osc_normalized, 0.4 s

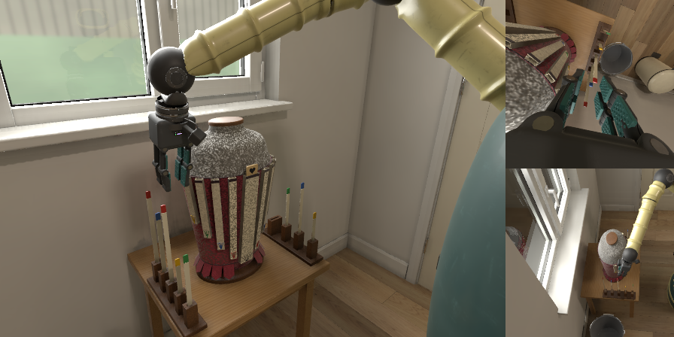R 670 261 370, 21 -1 -98, -2 100 -1, 30. Base. Camera 57 496 627, 75 -56 -35, -60 -80 0

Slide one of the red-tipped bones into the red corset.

[0.056, 0.099, -0.189, 0.003, 0.019, -0.002, 0.46, 0.000, 0.000, 0.000]
